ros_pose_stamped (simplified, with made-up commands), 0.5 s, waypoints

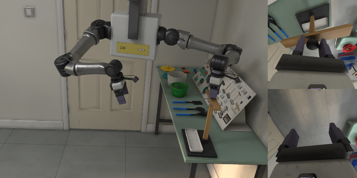R 453 29 263, -8 32 -94, 99 9 -6, 94. L 392 502 323, 0 1 -100, 96 -28 0, 44. Base. Camera 1767 297 932, -90 -15 -42, -19 98 6
right_pose: {position: {x: 0.4534, y: 0.0289, z: 0.2630}, orientation: {x: -0.669, y: -0.724, z: -0.091, w: 0.140}}
right_gripper: {position: 0.0940}
left_pose: {position: {x: 0.3916, y: 0.5019, z: 0.3230}, orientation: {x: -0.799, y: -0.601, z: -0.004, w: 0.005}}
left_gripper: {position: 0.0442}
base: {forward: 0.0000, left: 0.0000, turn_left: 0.000}

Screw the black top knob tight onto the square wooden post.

right_pose: {position: {x: 0.4532, y: 0.0279, z: 0.2629}, orientation: {x: -0.669, y: -0.724, z: -0.090, w: 0.139}}
left_pose: {position: {x: 0.3915, y: 0.5014, z: 0.3227}, orientation: {x: -0.406, y: -0.914, z: -0.006, w: 0.004}}
left_gripper: {position: 0.0277}
base: {forward: 0.0001, left: -0.0003, turn_left: 0.000}
